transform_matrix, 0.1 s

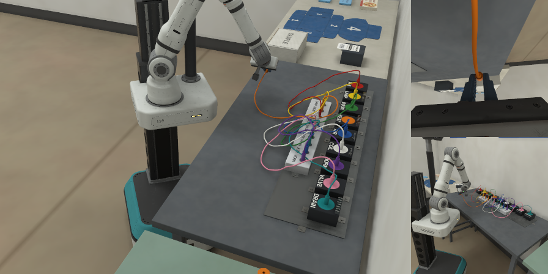R 40 480 101, -57 45 -69, -62 -79 0, 12. Base. Camera 1651 -252 994, -78 21 -59, 26 96 0
matrix: 0.544 -0.618 -0.567 0.040 -0.429 -0.786 0.445 0.480 -0.721 0.001 -0.693 0.101; gripper: 0.012
base: 0.000 0.000 0.000

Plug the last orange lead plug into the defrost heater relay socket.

matrix: 0.664 -0.544 -0.513 0.077 -0.431 -0.839 0.333 0.498 -0.611 0.000 -0.791 0.141; gripper: 0.000
